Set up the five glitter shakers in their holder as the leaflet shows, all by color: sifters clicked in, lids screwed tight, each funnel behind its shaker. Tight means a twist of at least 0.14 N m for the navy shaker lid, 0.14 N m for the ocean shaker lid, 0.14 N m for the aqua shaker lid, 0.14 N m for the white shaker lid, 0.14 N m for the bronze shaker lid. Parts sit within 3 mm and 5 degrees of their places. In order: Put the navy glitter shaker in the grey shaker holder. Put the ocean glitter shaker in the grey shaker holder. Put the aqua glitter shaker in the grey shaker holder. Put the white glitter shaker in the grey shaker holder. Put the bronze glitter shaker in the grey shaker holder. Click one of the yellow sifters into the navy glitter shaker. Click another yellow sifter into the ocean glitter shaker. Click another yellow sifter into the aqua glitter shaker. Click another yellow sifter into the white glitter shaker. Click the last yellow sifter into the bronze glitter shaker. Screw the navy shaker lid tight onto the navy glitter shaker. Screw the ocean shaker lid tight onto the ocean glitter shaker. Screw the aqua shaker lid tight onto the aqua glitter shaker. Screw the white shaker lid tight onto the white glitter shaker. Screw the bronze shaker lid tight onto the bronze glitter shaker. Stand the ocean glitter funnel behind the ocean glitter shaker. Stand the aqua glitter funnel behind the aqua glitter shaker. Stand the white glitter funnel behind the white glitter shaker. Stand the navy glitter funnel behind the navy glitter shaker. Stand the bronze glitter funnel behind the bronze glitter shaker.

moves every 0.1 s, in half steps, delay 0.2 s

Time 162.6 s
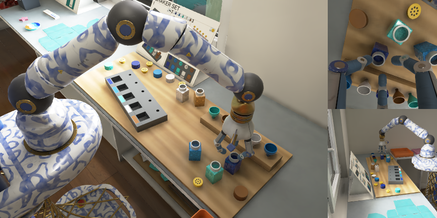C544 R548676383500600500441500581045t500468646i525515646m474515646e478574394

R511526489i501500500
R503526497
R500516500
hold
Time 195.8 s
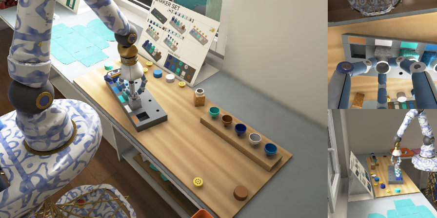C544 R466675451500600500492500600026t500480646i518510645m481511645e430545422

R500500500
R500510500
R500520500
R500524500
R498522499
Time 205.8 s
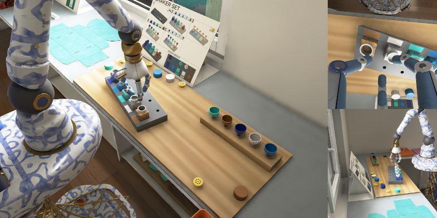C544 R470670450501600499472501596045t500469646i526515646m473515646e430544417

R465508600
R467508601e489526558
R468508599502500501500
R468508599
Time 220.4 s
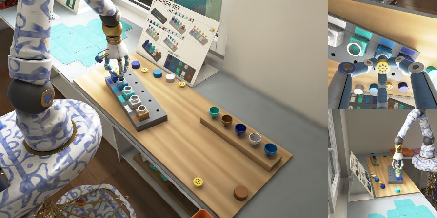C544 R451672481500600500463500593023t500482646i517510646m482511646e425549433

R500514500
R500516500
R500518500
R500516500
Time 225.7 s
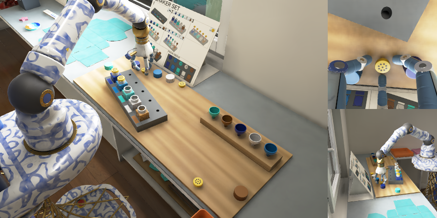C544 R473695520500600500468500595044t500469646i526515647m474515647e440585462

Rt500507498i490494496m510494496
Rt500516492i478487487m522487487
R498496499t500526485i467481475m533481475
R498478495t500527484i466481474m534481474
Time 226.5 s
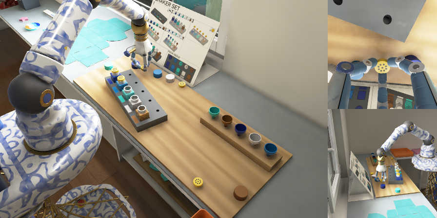C544 R472689517500600500468500595023t500480645i517509646m483510646e439581460

R477456408
R476462406
R477464404
R477464404
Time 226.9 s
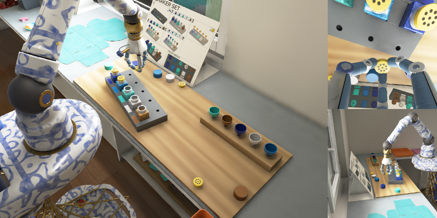C544 R467678499500600501468499595023t500480645i517509646m483510646e435564448

R477464404
R476466406
R478474411
R484494433
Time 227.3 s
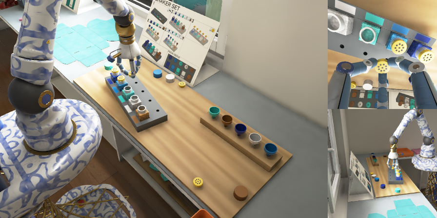C544 R462671479500600501468499595023t500480645i517509646m483510646e430551433

R490512457
R495514481
Ri466482474m533480473
hold
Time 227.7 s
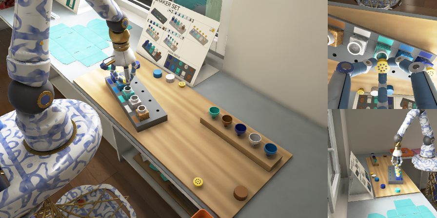C544 R459670466500600501468499595023t500480645i517509646m483510646e427545424

hold
R501512498
R501522498501500498500
R500522500
R500516500
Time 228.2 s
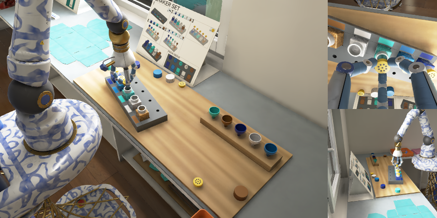C544 R458671466500600500468500595023t500480645i517510646m483510646e428546425

R500514500
R500514500
R500516500
R500518500502500501500
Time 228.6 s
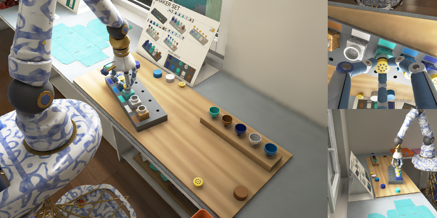C544 R458676466501600500468500595023t500480645i517510646m483510646e429547427

R500516500
R500518500
hold
R498514499
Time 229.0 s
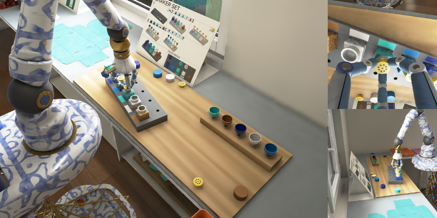C544 R459678466501600501468499595023t500481645i517510645m483510645e431548428

R498508499
R500500500
R500494500
R500488500
hold
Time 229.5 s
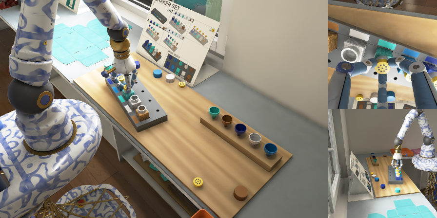C544 R459677466500600501468499595023t500481645i517510645m483510645e430548428

R500494500
hold
hold
R500504500
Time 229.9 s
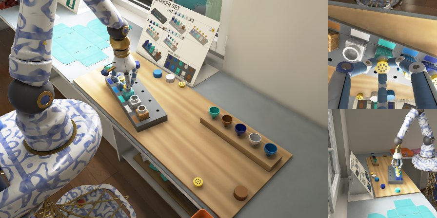C544 R459676466500600501468499595023t500481645i517510645m483510645e430547427

R500510500
hold
hold
hold
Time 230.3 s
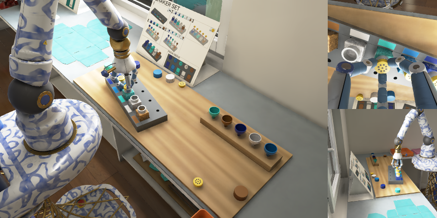C544 R459677466500600501468499595023t500481645i517510645m483510645e430548428

R500498500t500514493i482489489m519489489
Rt500501500i499500500m501500500
R500496500t500499500i501500500m499500500
R500494500t500499500i501501500m499500500
R500478500t500498499m499500499
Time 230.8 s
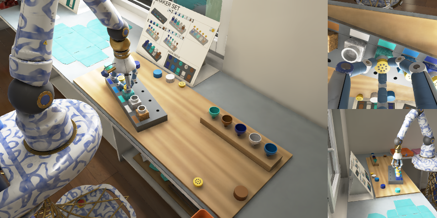C544 R458677466500600501468499595025t500480645i518510646m482511646e430548428

R507462503497498501500t500498499i501501499m499501499
R533462514497488501500t500492500i507504500m493504500e498498495
R564476528498478499500t500493502m493504501
R583496536500472500500t500494502i506504501m494503501
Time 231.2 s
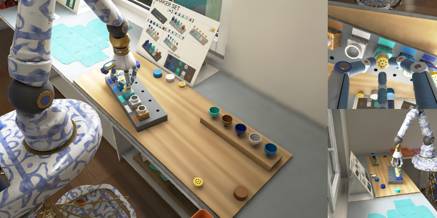C544 R459672466500600501468499595029t500477645i519511646m480511645e429546425

R586514537500468500500t500497501
R588524538500466500500
R587528540501466498500t500499500i501500500
R588528538501468498500
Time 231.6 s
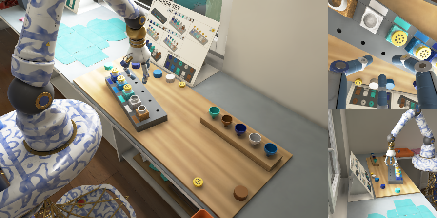C544 R475671473499600500450500586044t500470647i526515646m474515646e437551430

R588528538501468498500
R588528538503466499500
R587528540503466497500
R584530538502468496500
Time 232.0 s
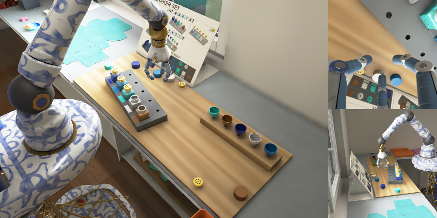C544 R494676481499600499430500571046t500469647i527515646m473515646e450563436

R576534535501472498500
R554540522503482499500
R528538511503490499500
R510524506
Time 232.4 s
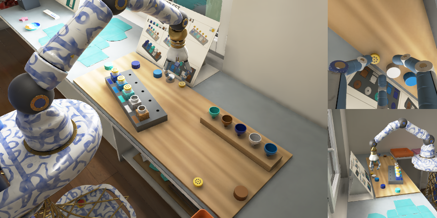C544 R512683489499600499415500553046t500469647i527515646m473515646e463579440

hold
hold
hold
R500512500
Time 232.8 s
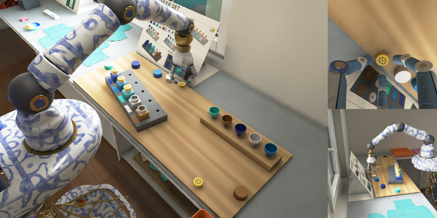C544 R516688491499600500413499549046t500469647i527515646m473515646e466585442

R500524500501500498500
R500530500
R498526499
R499516497
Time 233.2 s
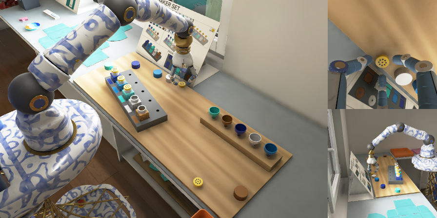C544 R516691491500600500413500549046t500469647i527515646m473515646e466586442

hold
R500500500
hold
Rt500503500i498499500m502499500
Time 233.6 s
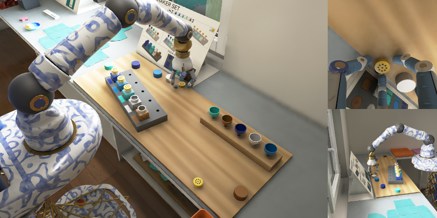C544 R515695491500600500413500549046t500469647i527515646m473515646e467588443

Rt500508500i493496500m507496500
Rt500512500i490494500m510494500
Rt500508500i493496500m507496500
Rt500508497i490495496m510494496
Rt500517491i479488487m522488487
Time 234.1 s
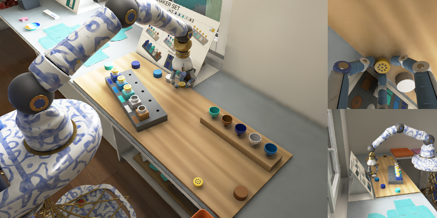C544 R515695491500600500413500549033t500476647i522512646m479512647e467588443

Rt500527484i468481476m533481475
Rt500527483i467481474m534481473
R499496497t500527484i467481475m533481475
R492478493500504500500
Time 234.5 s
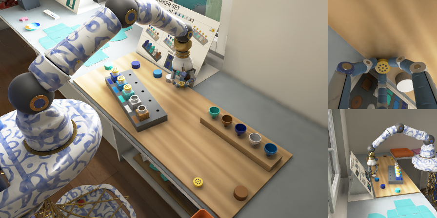C544 R515695491500600500413500549024t500481645i518510645m482510645e467588443

R479458483500508500500t500526485
R454452464500516500500t500518489i473485480m526486480e464428483
R433454447499526502500t500512493i482490488m518490487e451414478
R424458439499532502500t500489507i510506508m490507508
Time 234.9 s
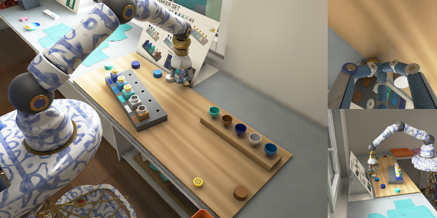C544 R513690489501600501414500552000t500493639i505503638m495502639e465583441

R450474458499522502500t500489506i511507507m490507507
Ri510506506
Rt500496502
hold
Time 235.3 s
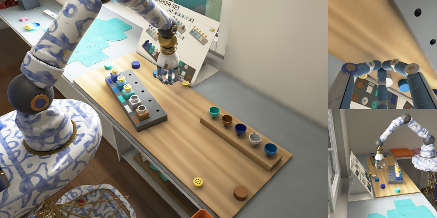C544 R500682479501600501425500567009t500486645i510506644m490506644e455566436

hold
R513488510500492500500t500496500i503502500m496502500
R530478521500482500500t500490500i508505500m492505500
R547490532498472499500t500487500i511507500m489507500
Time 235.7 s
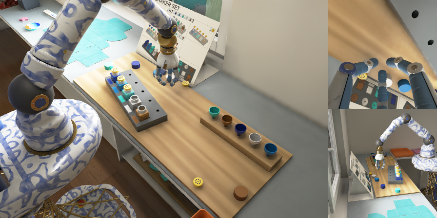C544 R500682479500600500426500567020t500482647i516509647m485509646e455567436

R557508541500466500500
R561520546500464500500
R558526543501464498500
R545534533501470498500
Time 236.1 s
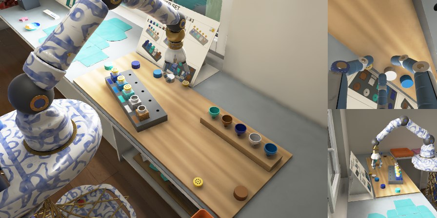C544 R509680485500600500414500551042t500470647i525515647m475515646e460573438

R528538520503480499500
R513526510
R504510502501498498500
hold
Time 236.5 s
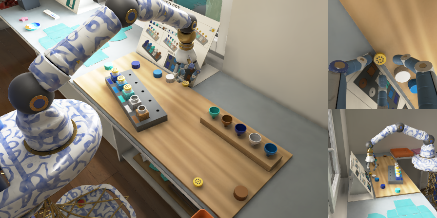C544 R519687492499600500405499532047t500469647i527516647m473516646e468588441

hold
R500512500
R498524499
R498528499
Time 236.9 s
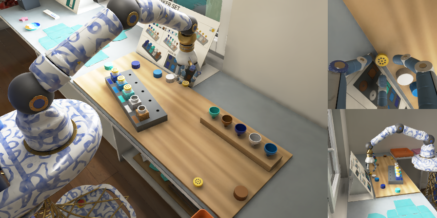C544 R519689492500600500405500531047t500469647i527516647m473516646e468589442

R499524497
R500514500
hold
R500500500
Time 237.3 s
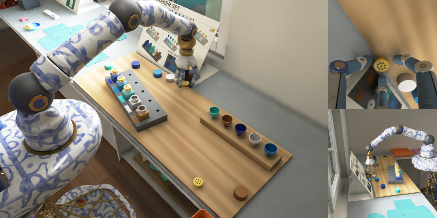C544 R519694492500600500405500531047t500469647i527516647m473516646e469591442

hold
Rt500503500i497498500m502499500
Rt500508500i492495500m507496500
Rt500512500i489494500m510494500
Rt500508500i493496500m507495500
Rt500508497i489494495m510494496
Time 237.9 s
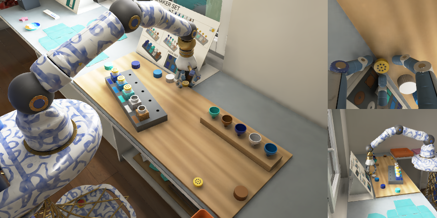C544 R519695492500600500405500531041t500472647i524514647m475515646e469592442

Rt500517491i478487486m522487487
Rt500527484i467481475m533481476
Rt500528483i467480474m534481474
hold
